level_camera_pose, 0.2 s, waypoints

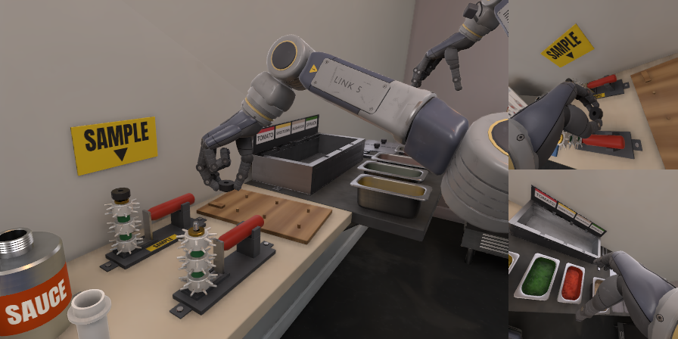R 505 35 921, 0 100 0, -61 0 79, 96, tips 15 -12 123, 21 106 124, 4 106 125, -13 107 122, -28 104 102. L -46 199 551, 0 100 0, 98 0 -20, 22, tips 15 -28 124, 24 -65 125, 6 -65 125, -10 -42 56, -22 -42 51. Base. Camera 1133, 1 30 95, 100 -2 0
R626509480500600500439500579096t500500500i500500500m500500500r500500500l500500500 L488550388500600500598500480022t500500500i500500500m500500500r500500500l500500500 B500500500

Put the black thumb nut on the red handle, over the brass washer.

L485547375500600500599500484007t501482495i499508498m500509497
